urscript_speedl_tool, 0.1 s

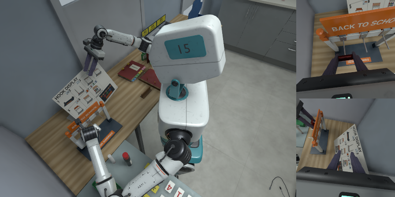R -408 671 736, -48 81 -34, -72 -14 68, 40. L -394 862 378, -40 86 30, 59 0 81, 53. Base. Camera 1012, -4 79 61, 100 5 0

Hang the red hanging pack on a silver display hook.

speedl(in_tool([0.000, 0.000, 0.000, 0.00, 0.00, 0.00]), a=5) # right
rq_move(176) # right
speedl(in_tool([0.020, 0.000, 0.013, 0.00, 0.00, 0.00]), a=5) # left
rq_move(153) # left
set_base([0.000, 0.000, 0.00])
